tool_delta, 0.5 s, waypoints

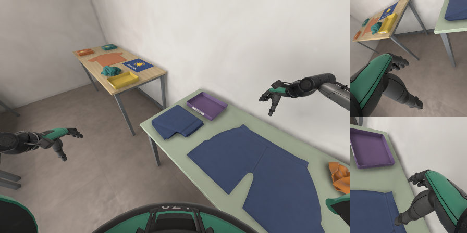R 471 399 459, 0 100 0, 12 0 99, 96, tips 15 -9 124, 21 102 125, 4 103 125, -12 103 122, -28 103 103. L -453 463 262, 0 100 0, -1 0 -100, 96, tips 15 9 124, 21 -102 125, 4 -103 125, -13 -103 122, -28 -102 103. Base. Head 0 46. Camera 1479, 0 72 69, 100 0 0

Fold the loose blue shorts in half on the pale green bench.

R499503503500500500453t500527500i500475500m500476500r500476500l501482506 L577491495500501529461t500480500i500518500m500522500r500522500l501518506 B500500500 E500500
